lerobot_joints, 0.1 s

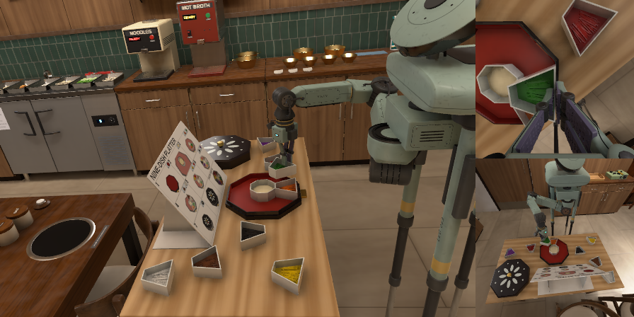R joints 105 105 -76 122 -69 93 64, 522 -252 99, 1 1 -100, -70 -71 -1, 3. Torso joints 589. Base. Camera 528 910 731, 13 -88 -46, -99 -10 -10
{"j1.pos": 104.9, "j2.pos": 105.1, "j3.pos": -75.7, "j4.pos": 121.7, "j5.pos": -69.4, "j6.pos": 93.0, "j7.pos": 63.9, "grip.pos": 2, "t1.pos": 588.7, "forward.pos": 0.0, "left.pos": 0.0, "turn_left.pos": 0.0}

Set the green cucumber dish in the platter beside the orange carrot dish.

{"j1.pos": 104.7, "j2.pos": 104.5, "j3.pos": -76.7, "j4.pos": 121.9, "j5.pos": -70.3, "j6.pos": 92.5, "j7.pos": 63.7, "grip.pos": 0, "t1.pos": 588.7, "forward.pos": -0.2, "left.pos": -0.1, "turn_left.pos": 0.0}
